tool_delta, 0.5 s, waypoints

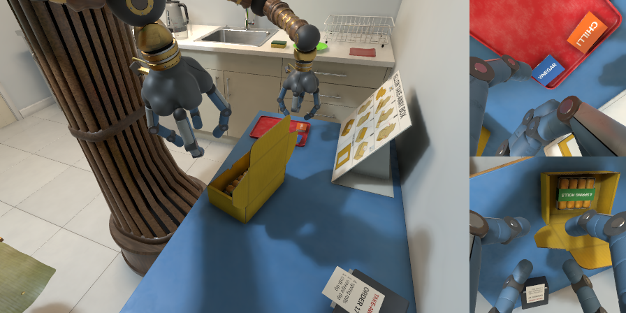R -93 309 470, 16 97 20, 98 -18 10, 65, tips 0 -42 179, 42 0 179, 0 42 179, -42 0 179. L 232 506 904, 0 100 0, 44 0 90, 0, tips 0 -34 116, 39 0 179, 0 6 140, -38 0 179. Base. Camera 1408, -2 62 78, 100 3 0

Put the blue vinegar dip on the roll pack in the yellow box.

R500500500500500500501t500500500i500500500m500500500r500500500 L489486566t500501502i498500500m500504495r501500500 B500500500
